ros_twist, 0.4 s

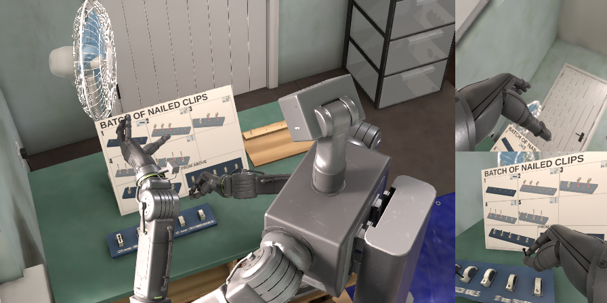R 510 -132 101, 54 48 -69, 67 -74 0, 0, tips 13 31 104, 14 44 105, 6 37 61, -8 34 54, -18 33 49. L 483 36 525, 28 -96 -5, -89 -24 -38, 81, tips 13 10 103, 18 -89 104, 3 -89 105, -11 -90 102, -24 -88 86. Base. Camera -256 835 1550, 38 -58 -72, -86 -51 -4

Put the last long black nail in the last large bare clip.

right_twist: {linear: {x: 0.077, y: 0.178, z: -0.023}, angular: {x: 0.00, y: -0.01, z: 0.25}}
right_gripper: {position: 0.000}
right_thumb: {thumb_x: 0.000, thumb_y: 0.000, thumb_z: 0.000}
right_index: {index_x: 0.000, index_y: 0.000, index_z: 0.000}
right_middle: {middle_x: 0.000, middle_y: 0.000, middle_z: 0.000}
right_ring: {ring_x: 0.000, ring_y: 0.000, ring_z: 0.000}
right_little: {little_x: 0.000, little_y: 0.000, little_z: 0.000}
left_twist: {linear: {x: 0.000, y: 0.001, z: 0.000}, angular: {x: 0.00, y: 0.00, z: 0.00}}
left_gripper: {position: 0.081}
left_thumb: {thumb_x: 0.000, thumb_y: 0.000, thumb_z: 0.000}
left_index: {index_x: 0.000, index_y: 0.000, index_z: 0.000}
left_middle: {middle_x: 0.000, middle_y: 0.000, middle_z: 0.000}
left_ring: {ring_x: 0.000, ring_y: 0.000, ring_z: 0.000}
left_little: {little_x: 0.000, little_y: 0.000, little_z: 0.000}
cmd_vel: {linear: {x: 0.000, y: 0.000}, angular: {z: 0.000}}
